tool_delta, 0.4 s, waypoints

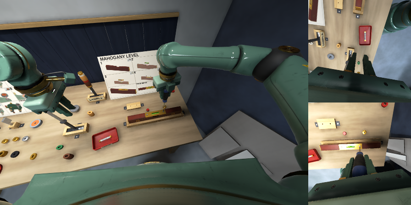R 55 399 331, 1 100 1, 92 -2 39, 29. L -326 338 205, 0 100 1, 15 1 -99, 21. Base. Head -4 54. Camera 629, 0 81 58, 100 0 0

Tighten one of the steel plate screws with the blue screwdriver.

R499503501499500600471 L500500500 B500500500 E500500
